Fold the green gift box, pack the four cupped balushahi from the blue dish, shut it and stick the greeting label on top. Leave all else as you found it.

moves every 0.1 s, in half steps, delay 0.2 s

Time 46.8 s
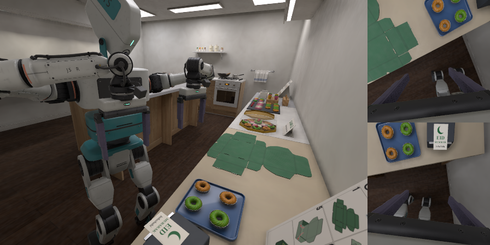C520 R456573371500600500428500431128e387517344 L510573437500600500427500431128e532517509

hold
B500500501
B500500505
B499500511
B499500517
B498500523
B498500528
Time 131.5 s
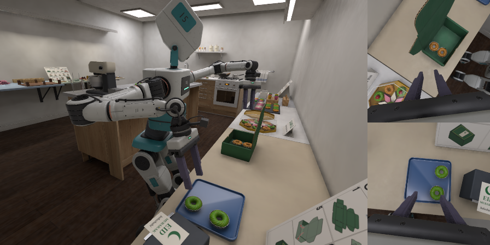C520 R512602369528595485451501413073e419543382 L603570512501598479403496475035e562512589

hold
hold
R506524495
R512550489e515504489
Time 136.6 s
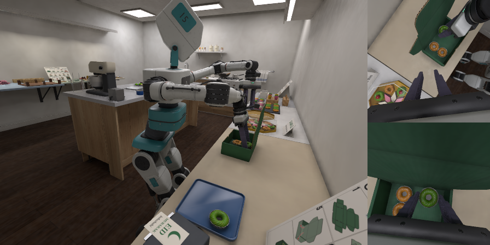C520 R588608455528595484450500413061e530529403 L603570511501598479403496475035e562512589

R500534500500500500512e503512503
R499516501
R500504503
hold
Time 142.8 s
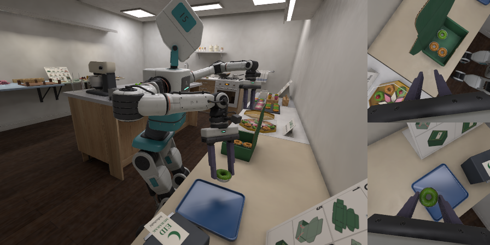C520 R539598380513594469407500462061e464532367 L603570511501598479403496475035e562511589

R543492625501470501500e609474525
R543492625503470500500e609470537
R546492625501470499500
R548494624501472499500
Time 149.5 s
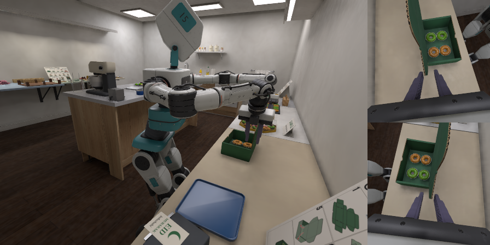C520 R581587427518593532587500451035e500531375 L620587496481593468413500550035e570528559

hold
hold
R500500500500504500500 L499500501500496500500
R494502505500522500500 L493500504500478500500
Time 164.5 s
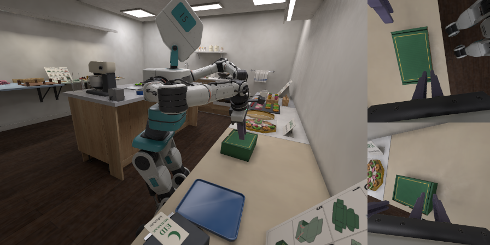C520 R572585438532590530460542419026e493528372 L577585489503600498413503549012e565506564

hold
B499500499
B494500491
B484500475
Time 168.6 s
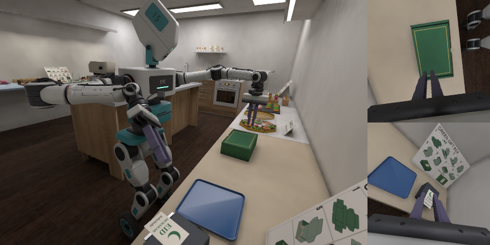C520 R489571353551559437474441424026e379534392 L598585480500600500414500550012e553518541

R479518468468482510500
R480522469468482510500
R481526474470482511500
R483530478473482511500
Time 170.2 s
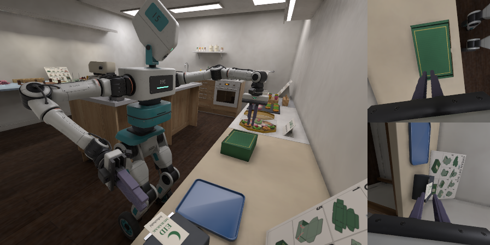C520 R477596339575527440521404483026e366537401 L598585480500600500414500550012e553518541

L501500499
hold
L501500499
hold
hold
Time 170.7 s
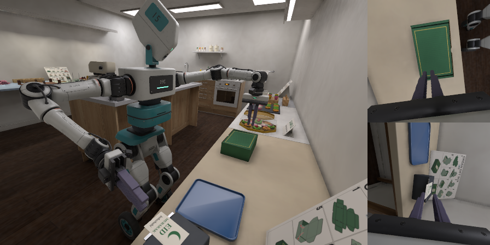C520 R477596339575527440521404483026e366537401 L598585480500600500414500550012e553518541

hold
R511512488494500497500
R525522477492500494500
R532520476493498493500
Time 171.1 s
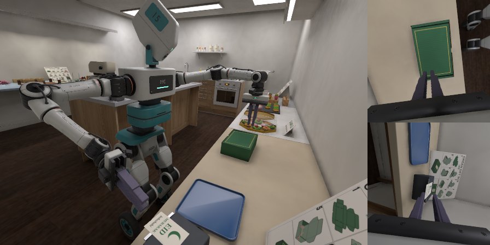C520 R477596339575527440521404483026e366537401 L598585480500600500414500550012e553518541

R529514479
R527508479
R525506480
R516504488
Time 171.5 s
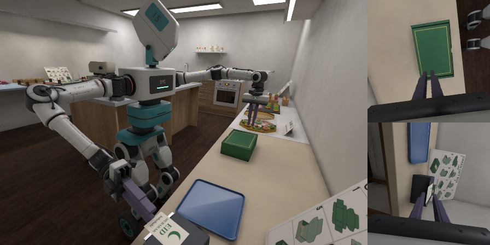C520 R483600334577521440517402487026e376538394 L598585480500600500414500550012e553518541

hold
hold
R499500499500500500475
hold
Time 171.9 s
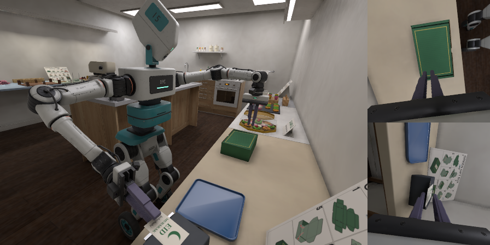C520 R486601332577521439517402487026e380538392 L598585480500600500414500550012e553518541

R500500500
hold
hold
R500502500500500500500
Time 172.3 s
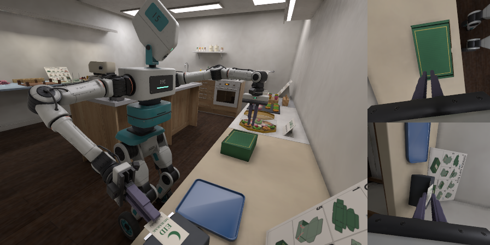C520 R486601332577521439517402487005e380538392 L598585480500600500414500550012e553518541

hold
hold
hold
hold
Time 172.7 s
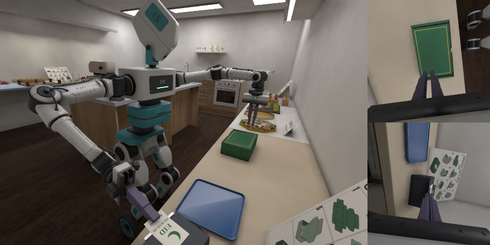C520 R486600332577521439517402488000e380538392 L598585480500600500414500550012e553518541

hold
R501502501
hold
hold
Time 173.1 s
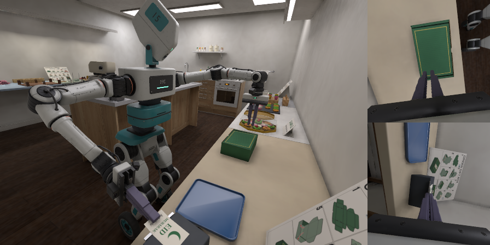C520 R486600332577521439517402487000e380538392 L598585480500600500414500550012e553518541

R500486503
R500466503
R498446504
R501440516
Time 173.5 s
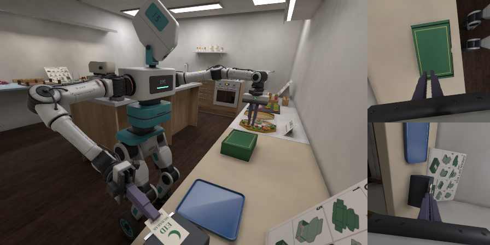C520 R486599332577521439517402487000e379538392 L598585480500600500414500550012e553518541

R519452548500498500500
R537472580
R548486597500496500500
R553494603
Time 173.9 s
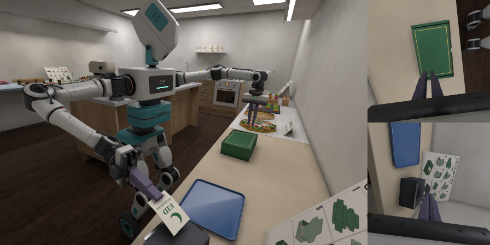C520 R489588339577521440517402487000e373537396 L598585480500600500414500550012e553518541

R554496602500496500500
R556498603
R557498602500496500500
R557500602501496501500
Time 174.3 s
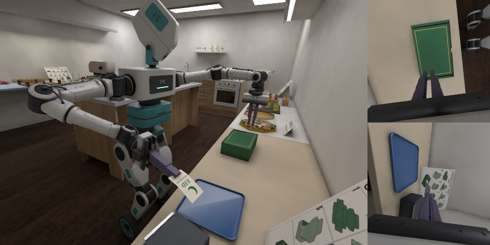C520 R500586362578522442518402488000e379538392 L598585480500600500414500550012e553518541

R557500599501496501500e602510472
R560500599e619512476
R562500598500496500500e622518486
R562502598e623524496
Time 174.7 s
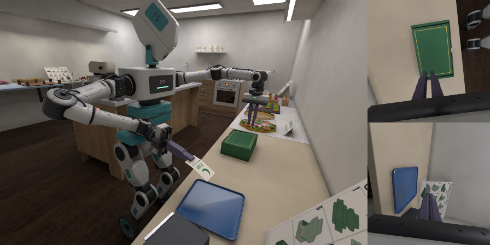C520 R512586384580523444519403488000e397540386 L598585480500600500414500550012e553518541

R563500597500496500500e628526511
R565502598e629526521
R566502597501496501500e623528534
R566502594e615528544
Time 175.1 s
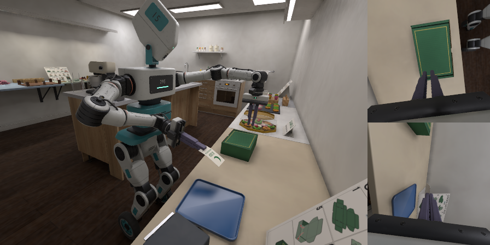C520 R525586406581523446519403488000e425544385 L598585480500600500414500550012e553518541

R566502594e612528555
R568504595500496500500e602526562
R569504594e593524570
R570504593500496500500e583518571
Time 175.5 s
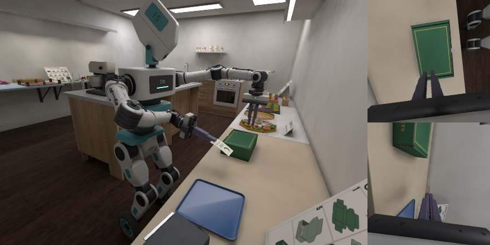C520 R540587427582524447520403488000e451551395 L598585480500600500414500550012e553518541

R572504591501496501500e575516577
R572506591501496501500e567516580
R573506590e560514584
R575506589500496500500e554510586
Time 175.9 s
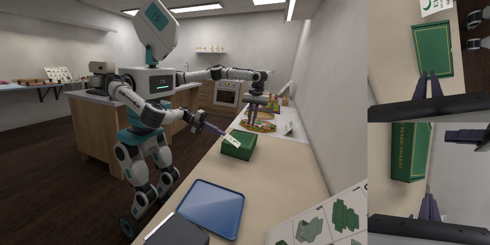C520 R555588447582524449521403488000e470555411 L598585480500600500414500550012e553518541

R575506589e545506586
R570506583503496500500e537506585
R544504552
R515502516500496500500
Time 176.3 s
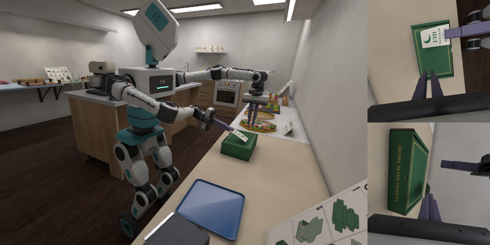C520 R571589466583524450521403488000e482558431 L598585480500600500414500550012e553518541

L500500500
R500500497
hold
hold
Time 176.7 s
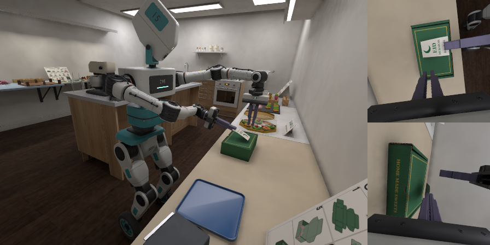C520 R574589471584525451521403488000e484558438 L598585480500600500414500550012e553518541

R501516499 L479508465
R501532499 L458516430
R497534500 L453522418e476512432
R496526501 L462526432e476512438
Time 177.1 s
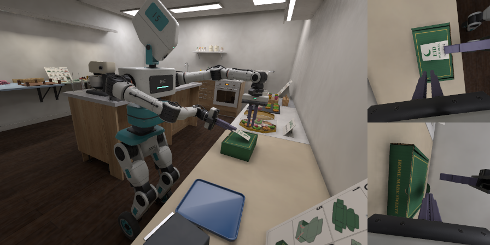C520 R575592471584525452522403488000e484559438 L595586475500600500414500550012e553518539

R496524504 L475534458
R496522504 L490540482
R497514503 L499540496
L500534497
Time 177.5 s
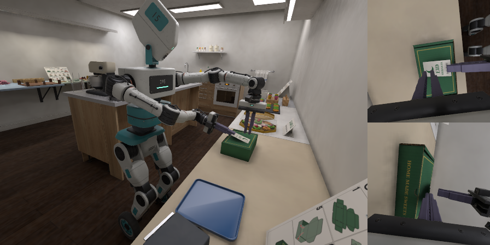C520 R574598471584524452521403488000e483562439 L588592463500600500414500550012e548521527

L499530499
L500526500
L501524501
L500522500
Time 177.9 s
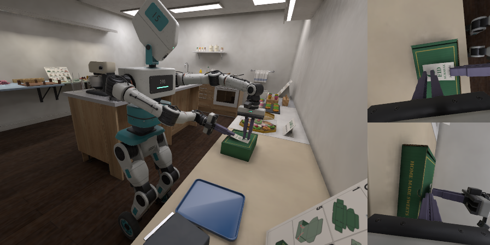C520 R574599471584524452521403488000e483563440 L588600462500600500414500550012e549526526

L500514500
hold
hold
R500502500500500500512
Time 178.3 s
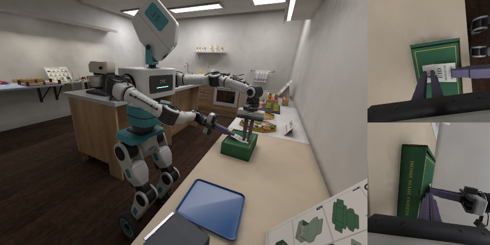C520 R574599471584524452521403488000e483563440 L588602463501600500414501550012e549527527

hold
hold
hold
R500500500 L500510500501500501500
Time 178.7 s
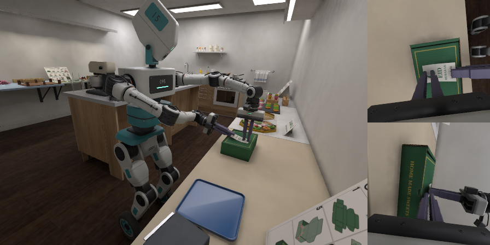C520 R574599471584524452521403488013e483563440 L588602462501600500414501550011e549527527

hold
R496498501
R484494506
R473492506
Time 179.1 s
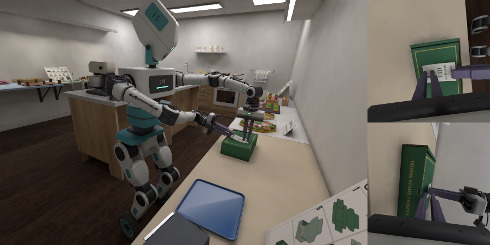C520 R573599471584524452521403488013e483563440 L588602462501600500414501550011e549527526

R468492497
R466492477
R464490454e484488450
R462488437e478482437 L497504503
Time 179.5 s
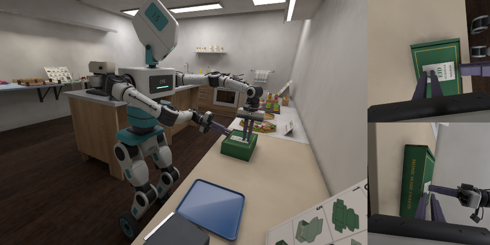C520 R567597471584524452521403488013e482563437 L588602462501600500414501550011e549527526

R460486426e470478428 L491490505
R459484419 L480486513
R459480416 L465488521e516470545
R459480413 L465504521e514478539
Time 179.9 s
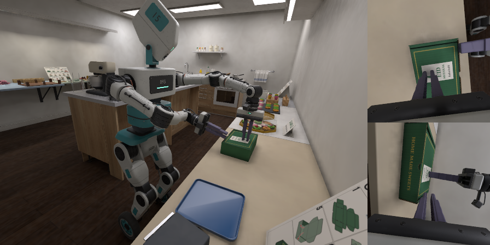C520 R559594457584525452522403488013e477560424 L587601463500600500414500550012e550527528

R460480412 L481520512
R469484431 L494522503
R486492467 L500512500
R499500493 L499502501
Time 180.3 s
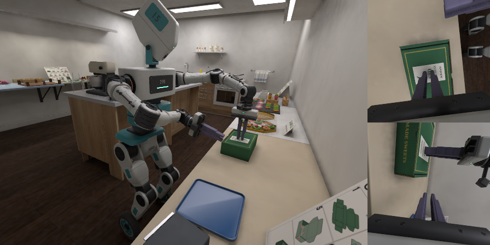C520 R550590438584525452521403488013e465554406 L582602466501600500414501550011e552523535

L493490504
L480484510
L464488519
L466506522
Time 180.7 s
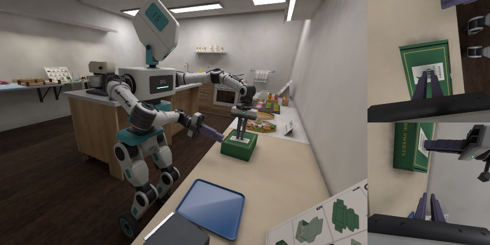C520 R549589436584525452522403488013e462553403 L580601467500600500414500550012e552523536

L482522510
L494522503
L500512500
hold
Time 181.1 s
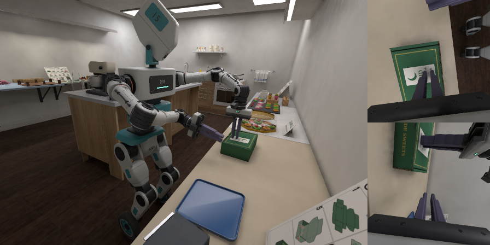C520 R549589436584524452521403488013e462553403 L575603470501600500414500550011e554521541

hold
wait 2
R501500499500500500538 L501468504e497478506
L506430513501500501510e495460513
L522422536e500462535
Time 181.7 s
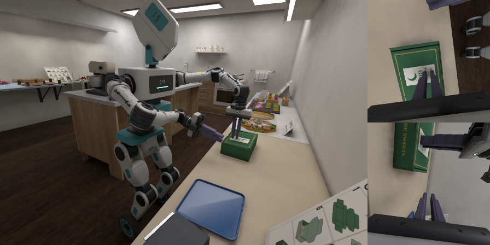C520 R549589436584524452521403488013e462553403 L575603470501600500414501550011e554521541

R499500501 L537444561500500500519e506476554
L547464576e508486566
L550472582499500501510e507490567
L550474585
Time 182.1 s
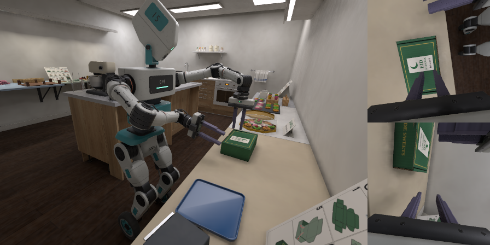C520 R549589436584524452521403488051e462553403 L579589478501600500414500550031e554514549

L550474585501500501509
L550474582
L547476576
L529486550e496492528
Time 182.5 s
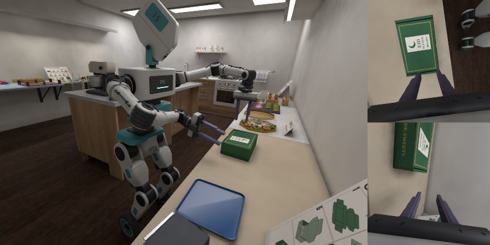C520 R549589436584524452521403488051e462553403 L590583496500600499414500550050e555513563

L509496516501500499500e497492508
L500500500
hold
hold
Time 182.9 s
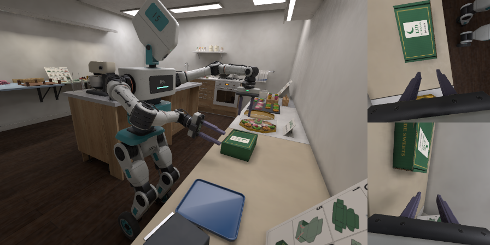C520 R549589436584524452521403488051e462553403 L596580507500600499414500550050e554512570

hold
hold
R500498500
hold
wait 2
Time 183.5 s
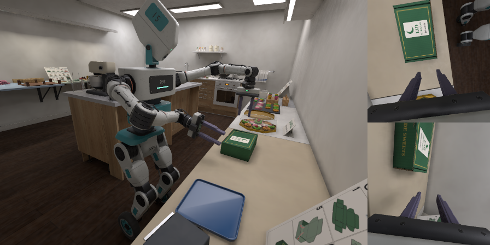C520 R549589436584524452521403488051e462553403 L596580507500600500414500550050e554512570

hold
hold
hold
hold
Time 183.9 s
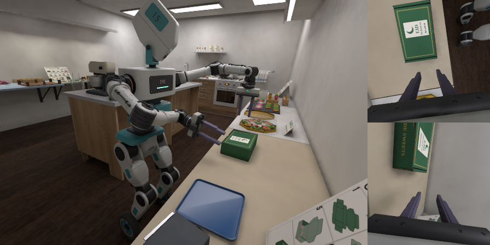C520 R549589436584524452521403488051e462553403 L596580507500600500414500550050e554512570

hold
hold
hold
